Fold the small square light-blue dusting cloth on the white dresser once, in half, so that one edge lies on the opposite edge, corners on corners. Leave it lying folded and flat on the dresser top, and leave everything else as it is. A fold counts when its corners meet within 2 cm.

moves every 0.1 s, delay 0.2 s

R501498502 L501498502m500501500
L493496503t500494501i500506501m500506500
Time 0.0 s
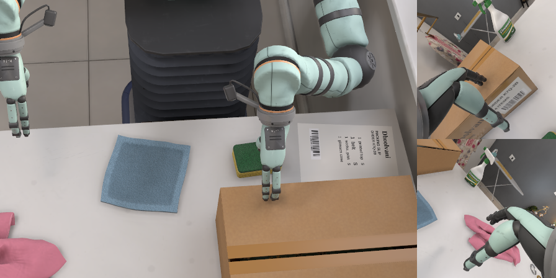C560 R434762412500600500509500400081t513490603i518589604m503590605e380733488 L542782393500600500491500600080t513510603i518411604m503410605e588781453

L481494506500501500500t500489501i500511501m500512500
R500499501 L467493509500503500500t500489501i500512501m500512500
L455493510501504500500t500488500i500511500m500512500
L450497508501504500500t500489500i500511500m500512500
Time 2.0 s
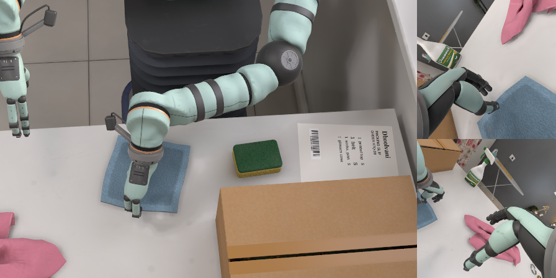C560 R434762412500600500509500400081t513490603i518589604m503590605e380733488 L482814393501600506517494598024t513479605i518442605m504442605e551776450

hold
L502497502
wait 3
L501509501
L501519501
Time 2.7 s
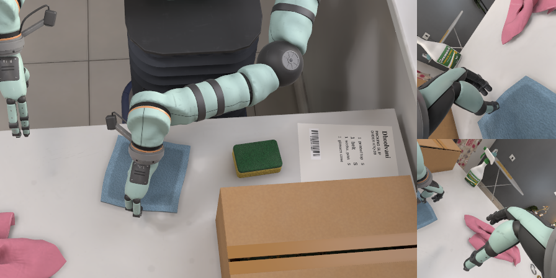C560 R434762412500600500509500400081t513490603i518589604m503590605e380733488 L482814393501600506517494598024t513479605i518442605m504442605e551776450

L501519501
L501513501
L501506502
hold
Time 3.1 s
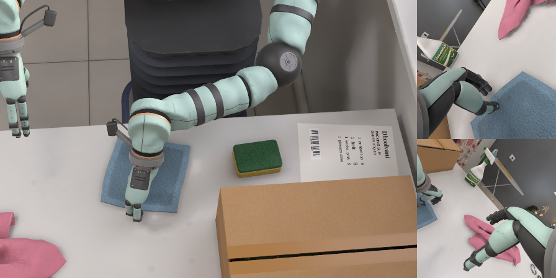C560 R434762412500600500509500400081t513490603i518589604m503590605e380733488 L482821393501600506517494598024t513479605i518442605m504442605e551778451

hold
hold
Lt500496500i500503500m500502500
Lt500494500i500505500m500504500
Lm500504500
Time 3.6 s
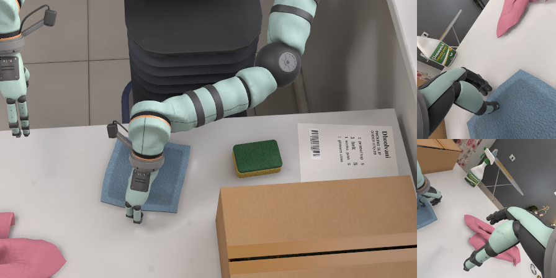C560 R434762412500600500509500400081t513490603i518589604m503590605e380733488 L482822393501600506517494598024t513479605i518442605m504442605e551779451

Lt500494500i500506500m500505501
Lt500494499i500506499m500505500
Lt500493500i500506500m500505500
Li500505500m500506500
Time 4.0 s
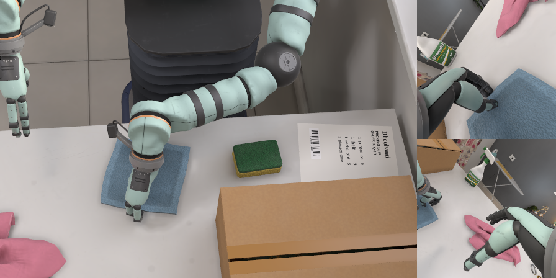C560 R434762412500600500509500400081t513490603i518589604m503590605e380733488 L482822393501600506517494598014t512474605i518447606m504447606e551779451

Lt500494500i500505500m500505500
Lt500492499i500506500m500506500
Lt500497499i500506500m500506500
Li500507499m500506499
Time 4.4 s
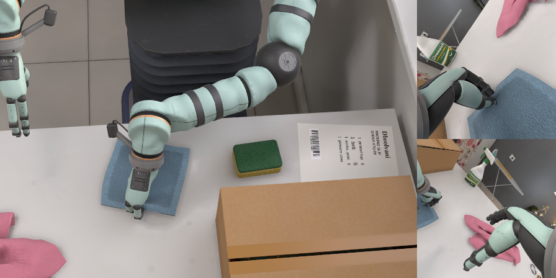C560 R434762412500600500509500400081t513490603i518589604m503590605e380733487 L482822393501600506517494598003t512469606i518453606m504453606e551779451

Li500508498m500507499
Lt501490497i499505498m500503498
Lt501484495i499507497m500503497
L502500501t502479493i498509496m501504496
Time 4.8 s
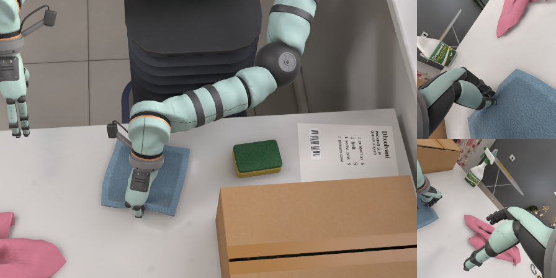C560 R434762412500600500509500400081t513490603i518589604m503590605e380733487 L482822393501600506517494598000t512471605i518458606m503458606e551779451

L502495501
L502489501499499500500
L501485502498499501500
L501483504496500501500
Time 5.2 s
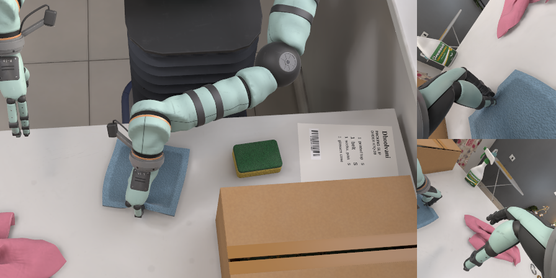C560 R434762412500600500509500400081t513490603i518589604m503590605e380733487 L482821393501600506516494598000t511469605i516458605m504458605e551779451

L502483506495500500500
L502485507494500501500e508498498
L501491505
hold
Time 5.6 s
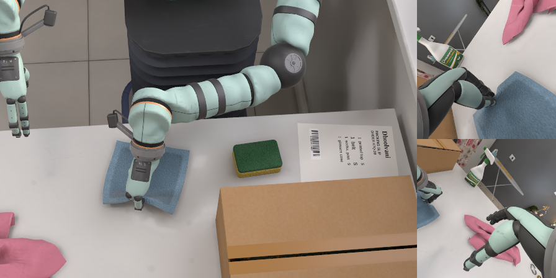C560 R434762412500600500509500400081t513490603i518589604m503590605e380733488 L483814394500600500516500599000t511469605i516458605m504458605e553778450

hold
hold
hold
hold
